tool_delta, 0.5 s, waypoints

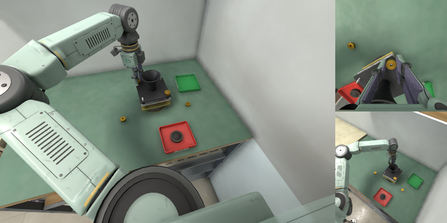R -139 401 501, 0 100 0, 22 0 98, 24. Base. Head -15 52. Camera 520, 0 79 62, 100 0 0

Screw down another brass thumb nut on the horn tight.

R500500500500500628491 B500500500
